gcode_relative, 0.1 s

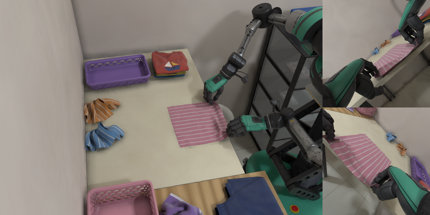R 471 -221 777, 0 -1 -100, 98 20 -1, 0, tips 14 43 122, 22 55 125, 4 53 125, -13 49 122, -27 50 109. L 447 -11 784, 50 -12 -86, -83 20 -52, 38, tips 15 -20 124, 21 -73 125, 4 -74 125, -13 -72 122, -28 -74 109. Base. Camera 926 780 1772, -15 -70 -69, -98 20 0

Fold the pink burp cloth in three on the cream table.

T2 G91 G1 X2.5 Y0.4 Z-0.2 A-0.4 B-1.8 C0.0 S28.4
T2 M100 (thumb) 0.0 4.7 0.8
T2 M100 (middle) 0.0 2.3 0.8
T2 M100 (little) 0.0 -1.0 0.0
